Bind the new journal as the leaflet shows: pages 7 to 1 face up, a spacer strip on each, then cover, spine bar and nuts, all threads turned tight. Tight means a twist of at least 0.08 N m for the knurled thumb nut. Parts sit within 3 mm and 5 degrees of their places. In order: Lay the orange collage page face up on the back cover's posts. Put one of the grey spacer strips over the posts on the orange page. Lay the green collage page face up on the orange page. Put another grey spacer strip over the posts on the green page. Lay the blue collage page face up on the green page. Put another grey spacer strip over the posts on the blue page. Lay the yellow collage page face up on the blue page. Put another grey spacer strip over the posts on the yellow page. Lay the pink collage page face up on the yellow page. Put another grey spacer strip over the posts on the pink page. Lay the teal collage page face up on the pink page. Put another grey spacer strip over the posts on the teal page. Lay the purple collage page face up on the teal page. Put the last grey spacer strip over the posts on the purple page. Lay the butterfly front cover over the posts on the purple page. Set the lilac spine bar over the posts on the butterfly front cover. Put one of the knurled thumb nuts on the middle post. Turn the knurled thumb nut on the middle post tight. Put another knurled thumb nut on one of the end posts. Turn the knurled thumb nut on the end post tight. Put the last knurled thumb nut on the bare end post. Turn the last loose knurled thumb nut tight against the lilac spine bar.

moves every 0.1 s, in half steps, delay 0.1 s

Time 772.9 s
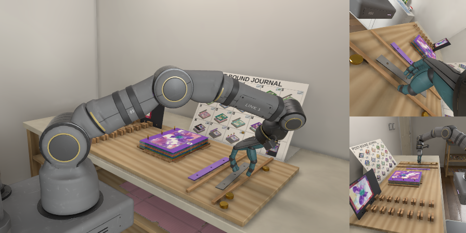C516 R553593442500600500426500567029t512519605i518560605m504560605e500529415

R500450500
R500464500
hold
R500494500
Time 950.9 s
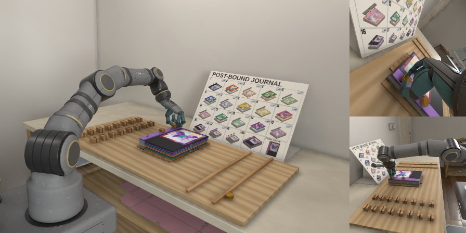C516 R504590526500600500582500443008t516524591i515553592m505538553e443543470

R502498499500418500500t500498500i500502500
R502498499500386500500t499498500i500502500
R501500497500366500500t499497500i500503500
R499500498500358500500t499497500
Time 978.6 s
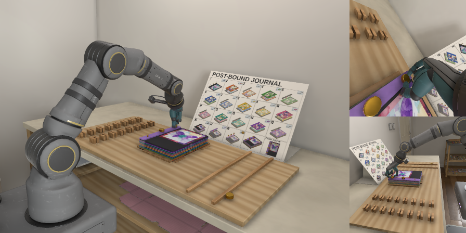C516 R505590527500600500536500593006t511525591i515552592m506537554e456518440

R500500500500554500500
R500500500500552500500t509518490i502484490
R500500500500552500500t509517490
R498500501501550497500t509516491i502485491
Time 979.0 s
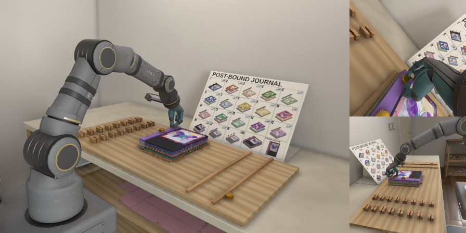C516 R505590526499600499561501579006t509526590i516552591m506538552e449517444

R497500502501538497500i502487492
R498500501500494500500t508514492i502488493
R498500504
Rt505514493i496487491
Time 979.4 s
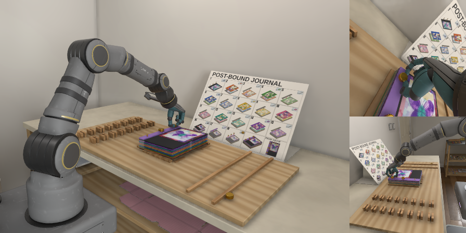C516 R506590526500600500576500565006t513526590i522551592m506538552e445517447

hold
hold
Rt507514492i500489493
R500500500500500500500t508513493i501489494
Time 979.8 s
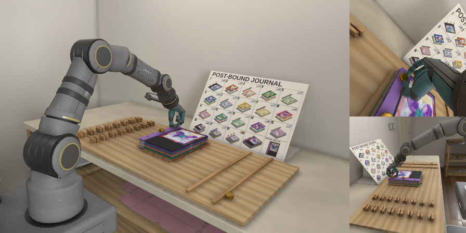C516 R506591526499600500570501571005t512526590i517551591m506538552e447517445

Ri502491496
hold
Ri501491495
hold
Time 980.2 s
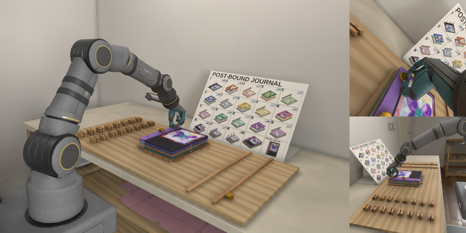C516 R506591525499600500570501571005t514526590i516550591m506538552e447517445

R496500505t504509496i501494497
R495498508500494500500t501502499i501499499
R494498509500490500500t500499500i501501500
R494498509500488500500t500498500i500502500
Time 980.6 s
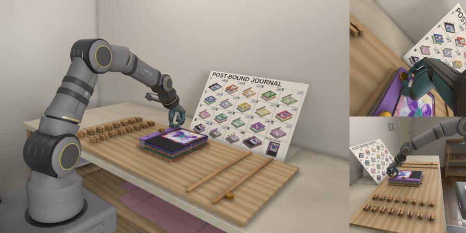C516 R506591525499600500569501572005t514526590i516550590m506538552e447517445

R494498506500488500500t500497500i500502500
R495496503500490500500t501497500i500502500
R497490502500492500500t501493500i499507500m500499502
R500480500t501493500i498509500m500499506
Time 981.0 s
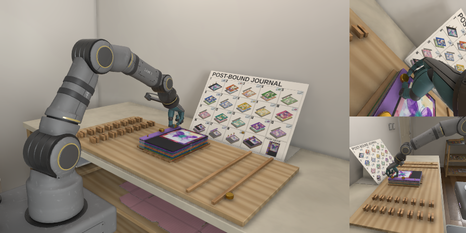C516 R505590526499600500565501576010t513522590i516553591m506538553e448517444

R502466499t501497500i499506501m500498506
R502450499m500499506
R502444499t500502500m500500504
R502458499t500501500i500499500m500501503
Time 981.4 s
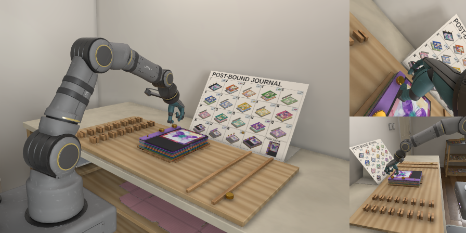C516 R505585526500600500564500577017t514518591i514560592m506535560e448516443

hold
R500490500
hold
hold
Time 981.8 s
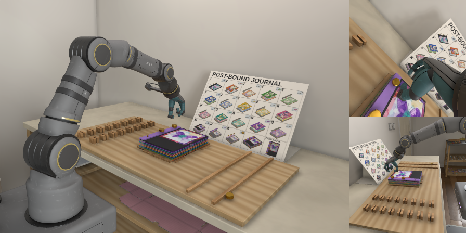C516 R505581526499600500564501577017t514519591i514560592m506536562e447516442

R516502451t500499500i499502500
R534508405
R548510364
R550512349
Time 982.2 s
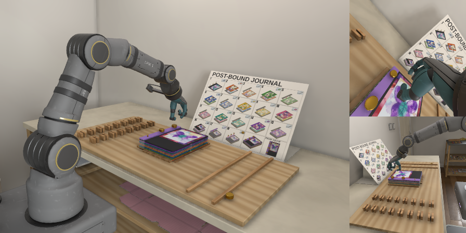C516 R508581518500600500564500577018t514518590i514561592m506537562e447514438

R553512345
R553512345
R553512345
R553510345
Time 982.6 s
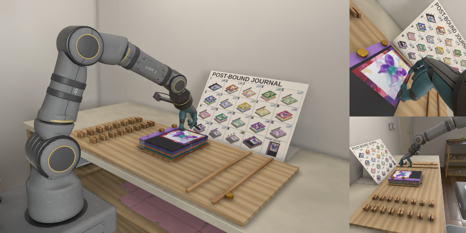C516 R516583493500600500564500577018t514518591i514561592m506537562e445509426

R552510343
R550512344
R551512346
R553512345
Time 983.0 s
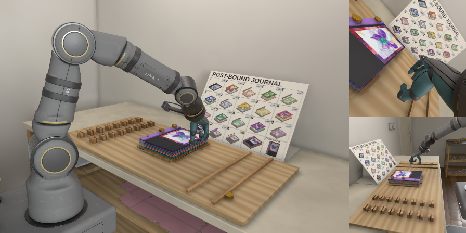C516 R524585468499600500564500577018t514518591i514561592m506537562e443508420

R553512345
R553512345
R551512346
R552516348
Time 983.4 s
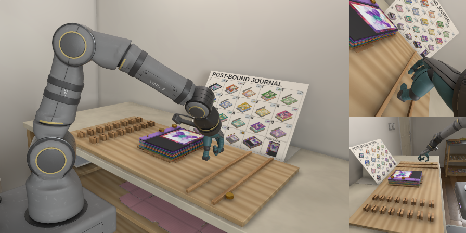C516 R533587443499600500564500577018t514518591i514561592m506537562e446508416

R547532358
R540548377
R527544416
R514528455
